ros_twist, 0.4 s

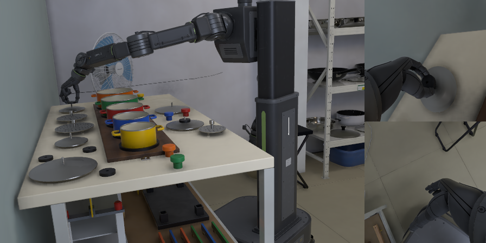R 276 -276 441, 27 72 -64, 10 -68 -73, 81, tips 13 -10 103, 18 89 104, 3 90 105, -11 90 102, -24 88 86. L 597 603 900, 0 0 -100, -82 -57 0, 32, tips 13 -17 105, 20 -61 105, 5 -63 105, -8 -36 47, -18 -35 43. Base. Camera -939 1425 1177, 69 -69 -24, -71 -70 -6

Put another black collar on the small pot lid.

right_twist: {linear: {x: 0.000, y: 0.000, z: 0.000}, angular: {x: 0.00, y: 0.00, z: 0.00}}
right_gripper: {position: 0.081}
right_thumb: {thumb_x: 0.000, thumb_y: 0.000, thumb_z: 0.000}
right_index: {index_x: 0.000, index_y: 0.000, index_z: 0.000}
right_middle: {middle_x: 0.000, middle_y: 0.000, middle_z: 0.000}
right_ring: {ring_x: 0.000, ring_y: 0.000, ring_z: 0.000}
right_little: {little_x: 0.000, little_y: 0.000, little_z: 0.000}
left_twist: {linear: {x: 0.000, y: 0.000, z: -0.024}, angular: {x: 0.00, y: 0.00, z: 0.00}}
left_gripper: {position: 0.016}
left_thumb: {thumb_x: 0.000, thumb_y: -0.009, thumb_z: -0.003}
left_index: {index_x: -0.002, index_y: 0.005, index_z: -0.004}
left_middle: {middle_x: 0.000, middle_y: 0.003, middle_z: -0.003}
left_ring: {ring_x: 0.000, ring_y: 0.000, ring_z: 0.000}
left_little: {little_x: 0.000, little_y: 0.000, little_z: 0.000}
cmd_vel: {linear: {x: 0.000, y: 0.000}, angular: {z: 0.000}}
